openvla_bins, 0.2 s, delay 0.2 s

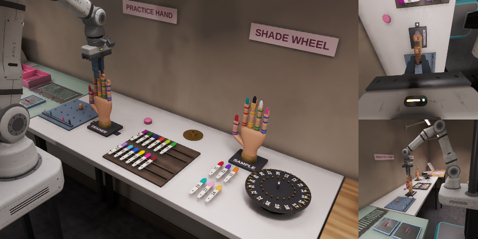R -320 -181 1349, -3 87 49, -57 39 -72, 16. Base. Camera 1558, 4 -87 -49

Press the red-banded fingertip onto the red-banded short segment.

128 128 128 128 128 128 62 128 128 128
